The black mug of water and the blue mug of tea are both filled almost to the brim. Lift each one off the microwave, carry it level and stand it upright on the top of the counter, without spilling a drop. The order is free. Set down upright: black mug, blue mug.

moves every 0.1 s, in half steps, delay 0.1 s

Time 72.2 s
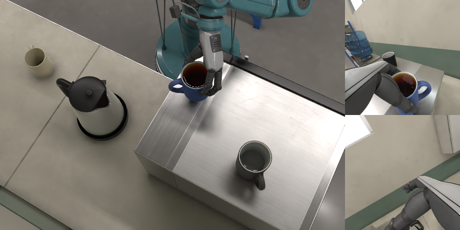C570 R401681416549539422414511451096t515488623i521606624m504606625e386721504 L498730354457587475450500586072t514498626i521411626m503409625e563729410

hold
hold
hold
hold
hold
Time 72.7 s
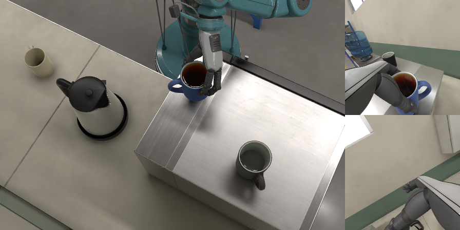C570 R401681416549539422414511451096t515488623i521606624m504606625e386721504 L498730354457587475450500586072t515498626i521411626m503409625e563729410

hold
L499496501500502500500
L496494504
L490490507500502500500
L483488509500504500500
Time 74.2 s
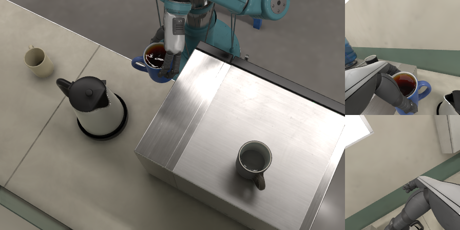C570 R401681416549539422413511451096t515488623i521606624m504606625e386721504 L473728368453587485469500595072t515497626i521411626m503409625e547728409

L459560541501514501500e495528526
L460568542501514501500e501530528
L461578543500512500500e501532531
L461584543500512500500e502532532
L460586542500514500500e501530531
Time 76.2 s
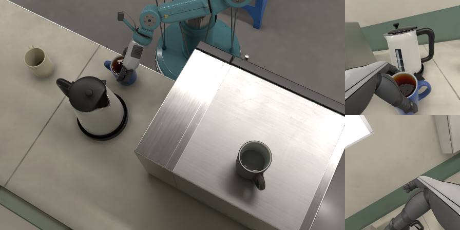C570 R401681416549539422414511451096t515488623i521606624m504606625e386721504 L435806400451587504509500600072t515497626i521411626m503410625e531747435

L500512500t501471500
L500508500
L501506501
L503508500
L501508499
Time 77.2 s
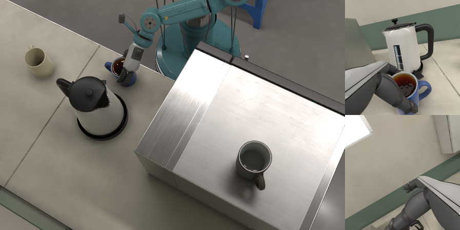C570 R401681416549539422414511451096t515488623i521606624m504606625e386721504 L434809400450586504509500600072t515498626i521412626m503410625e530747436

hold
hold
hold
hold
hold
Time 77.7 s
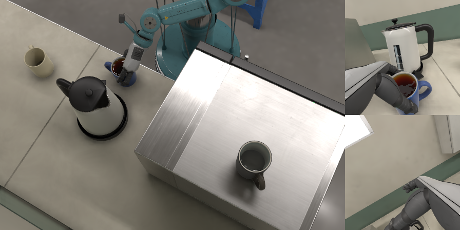C570 R401681416549539422414511451096t515488623i521606624m504606625e386721504 L434809400450586504509500600072t515498626i521412626m504411626e530747436

hold
hold
hold
hold
L503510497t500484502i499515500m501508500
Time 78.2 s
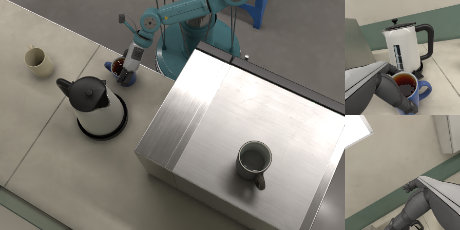C570 R401681416549539422414511451096t515488623i521606624m504606625e386721504 L434809400450586504509500600072t515498626i521412626m504411626e530747436

Lt500499500i500501500m500501500
Lt500501500i500499500m500499500
L504508496i500499500m500498500
Lt500499501i500498500m500498500
Lt500499501i500498501m500497500
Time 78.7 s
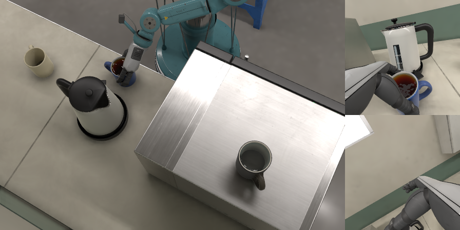C570 R401681416549539422414511451096t515488623i521606624m504606625e386721504 L434809400450587504509500600079t515504625i521410626m504409626e529747436

Lt500503499i500488499m500489499
Lt499504499i500485498m500486500
Lt499506498i499487496
Lt499506498i500495499m500495500
hold
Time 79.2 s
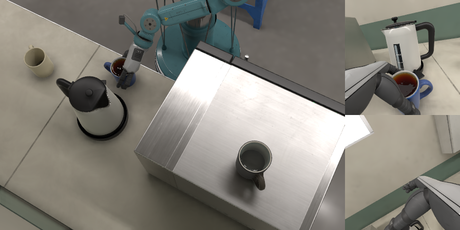C570 R401681416549539422414511451096t515488623i521606624m504606625e386721504 L435810400451587505509500600096t515510624i521394624m504395626e529747436

Lt500501500i500502501
hold
hold
hold
Lt500499500
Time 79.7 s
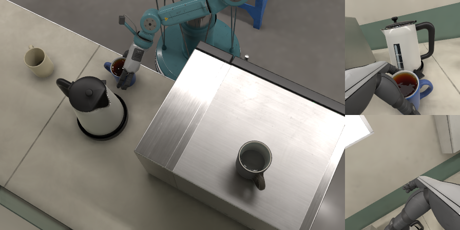C570 R401681416549539422414511451096t515488623i521606624m504606625e386721504 L435810400451587505509500600096t515513623i521394624m504394626e529747436

hold
L500498500
L503492500
L510484498
L520468497500498500500t501499501
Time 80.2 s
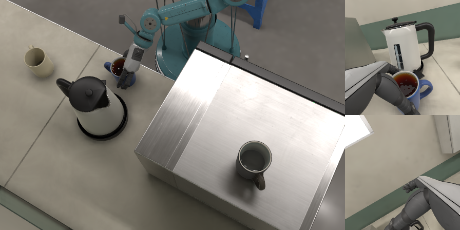C570 R401681416549539422414511451096t515488623i521606624m504606625e386721504 L435809400451587504509500600096t515513622i521394624m504394626e530747436

L530446495e546502478
L538424492500496500500e553498470
L542408485500490500500t500501500e550494473
L542402479501486501500e539492476
L539400476500484500500e528490477
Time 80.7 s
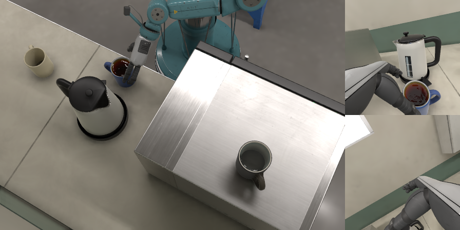C570 R401681416549539422414511451096t515488623i521606624m504606625e386721504 L443793398450587502505500600096t516512623i521394624m504394626e541747431

L539400474500480500500e516488477
L540400469500478500500e508486477
L540400466500478500500e504484476
L541402462500478500500e499482475
L546406458500476500500e496478472
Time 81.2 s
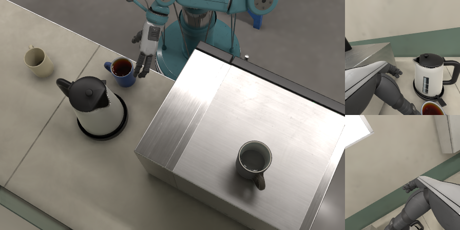C570 R401681416549539422414511451096t515488623i521606624m504606625e386721504 L454766390450586493487500599096t516512623i521394624m504394626e546744425

L550412453500476500500e499476469
L554420449500476500500e502474469
L558428442500476500500e508474469
L563436436499476501500
L569446433497476500500
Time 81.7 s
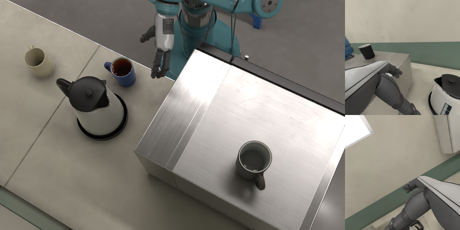C570 R401681416549539422414511451096t515488623i521606624m504606625e386721504 L468744377452586483466500594096t516513623i521394624m504394626e547737417

L572454430499478499500
L573460429500478500500
L576466429500476500500e533474477
L579470429500474500500e536474479
L582474429499476501500e535476484
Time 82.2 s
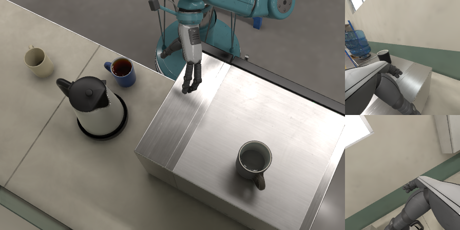C570 R401681416549539422414511451096t515488623i521606624m504606625e386721504 L490731356457586471445500583096t516513623i521394624m504394626e556729409

L583476430499476501500e532478486
L582478431499474499500e528478485
L582478431499474499500e524476487
L582478431500474500500e521474487
L582476431499474501500e519472485
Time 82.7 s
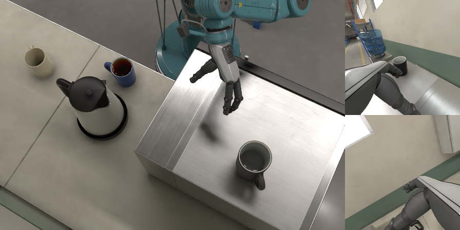C570 R401681416549539422414511451096t515488623i521606624m504606625e386721504 L510725339464585463429500570096t516513623i521394624m504394626e562725406

L582478429499474501500
L579478426497476500500
L572486427499478499500
L561498431500480500500
L542510438500484500500
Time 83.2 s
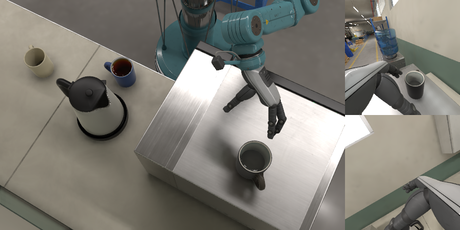C570 R401681416549539422413511451096t515488623i521606624m504606625e386721504 L532720319472585455415500552096t516513623i521394624m504394626e564717402

L519520457499490499500
L502520477
L497510492
hold
hold
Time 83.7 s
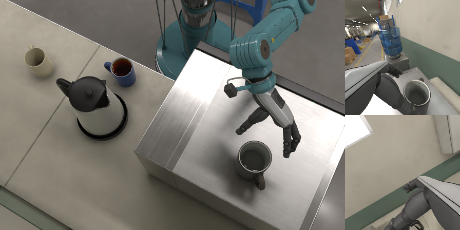C570 R401681416549539422414511451096t515488623i521606624m504606625e386721504 L537723309476585453411500545096t516512623i521394624m504394626e561714400

hold
L497510494
L493522487
L488538478
L485548472
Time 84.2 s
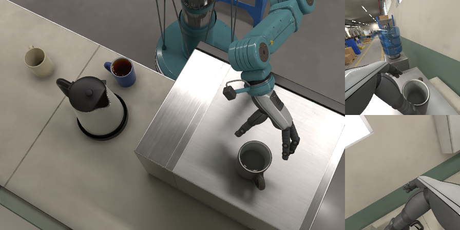C570 R401681416549539422414511451096t515488623i521606624m504606625e386721504 L537725308476585453411500546096t516512623i521394624m504394626e560714400

L488544475
L490534482
L493524487
L493518490
L497510494
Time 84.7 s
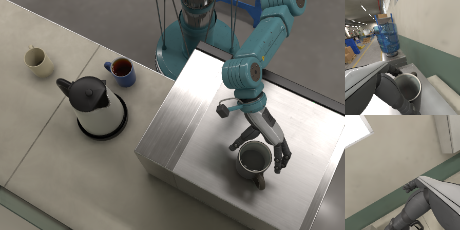C570 R401681416549539422414511451096t515488623i521606624m504606625e386721504 L534735302476585453411500545096t516512623i521394624m504394626e555714400

hold
hold
hold
hold
Lt500497501i500507501m500503500
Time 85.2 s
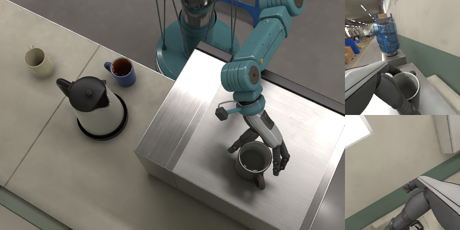C570 R401681416549539422414511451096t515488623i521606624m504606625e386721504 L534736302476585453411500546096t516512623i521394624m504394626e554714400

Lt500492501i500512501m500508499
Lt500489502i500515501m500511500
Lt499497501i500512500m500512500
Lt499502500i500505500m500512500
Li500505500m500511500
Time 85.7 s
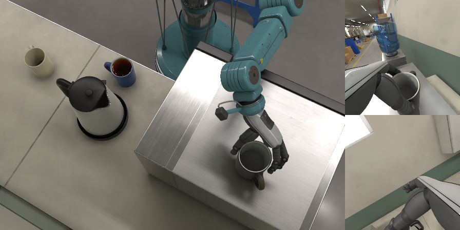C570 R401681416549539422414511451096t515488623i521606624m504606625e386721504 L533736302476585453411500546082t515505625i521410625m504405625e554714400

Lt501490502m501500500
Lt501473503i500514500m500502500
Lt502457500i500523498m500507499
Lt502458498i499527496m500512498
Lt502462496i499531495m500515498
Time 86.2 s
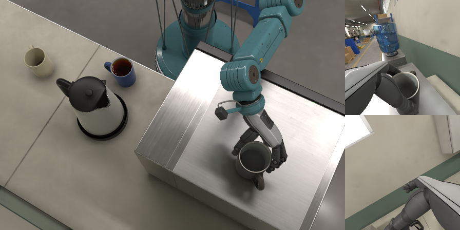C570 R401681416549539422414511451096t515488623i521606624m504606625e386721504 L533736302476585453411501546072t515498626i522412626m504410625e554714400

L501498499t502464496
L499496499
L496490502
L492482506
L489476506499502501500
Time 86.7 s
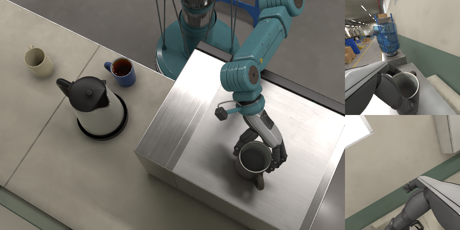C570 R401681416549539422414511451096t515488623i521606624m504606625e386721504 L533736302477585453411500545070t515498625i522413625m504412625e554714400

L489474509e506492497
L490476510500502500500
L490478510500502500500
L490484507
L493490504
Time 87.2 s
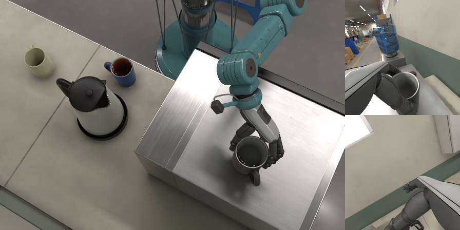C570 R401681416549539422414511451096t515488623i521606624m504606625e386721504 L531731304476585453412500547070t514498625i522413625m504412625e555713399

L497494503
hold
hold
hold
L497494503
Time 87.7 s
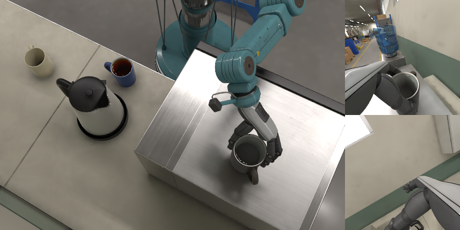C570 R401681415549539422414511451096t515488623i521606624m504606625e386721504 L530730304475585453412500547070t514498625i522413625m504412625e554713399

L494492506500502500500
L489490509
L485490513500502500500
L474486519500504500500
L464482526500506500500
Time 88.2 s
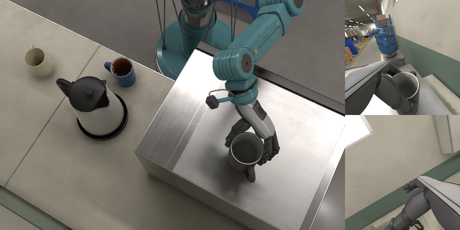C570 R401681415549539422414511451096t515488623i521606624m504606625e386721504 L527729306475585454412500548070t514498625i522413625m504412625e554713399

L451480537500506500500t504464497
L440480543500508500500
L429482548500510500500
L422482553500510500500e473506505
L414484556500510500500e466504504
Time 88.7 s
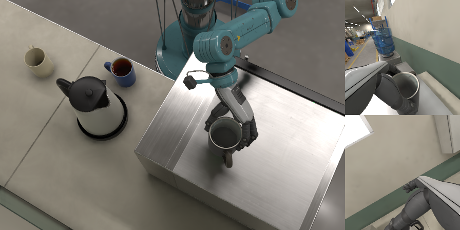C570 R401681416549539422414511451096t515488623i521606624m504606625e386721504 L514725315472585455416500554070t515498625i522413625m504412625e550716401

L411486556500510500500e458504507
L408488556501510501500e449504510
L408488556501510501500e448500511
L408492556500512500500e448500511
L409496555500510500500e447498513
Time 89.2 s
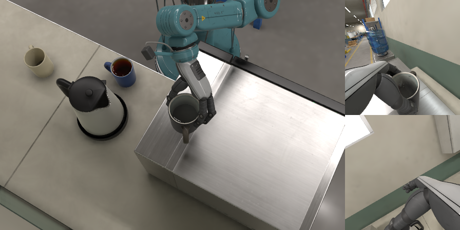C570 R401681415549539422414511451096t515488623i521606624m504606625e386721504 L489723330467585458421500561070t515498625i522413625m504412625e538717403

L412504555500510500500e448500517
L418508552500510500500e451502520
L428518553500508500500e457508522
L436530555500506500500e465514525
L448544555501504501500
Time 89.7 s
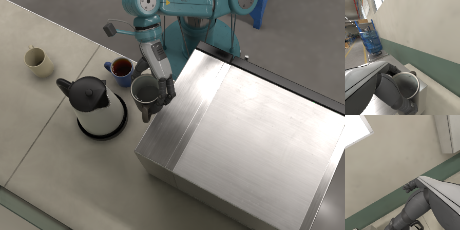C570 R401681416549539422414511451096t515488623i521606624m504606625e386721504 L467725344464585461427500568070t515498625i522413625m504412625e525718407

L456554555501504501500
L466566556500504500500
L473574557
L482584554
L487590551e509544534
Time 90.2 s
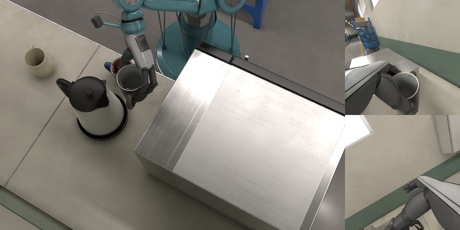C570 R401681416549539422414511451096t515488623i521606624m504606625e386721504 L455742359463585462429500570070t515498625i522413625m504412625e520727416

L497596544500502500500e516542532
L504598537e519540532
L506598531e519536532
L511600527e518532531
L513600518501502501500e516526526
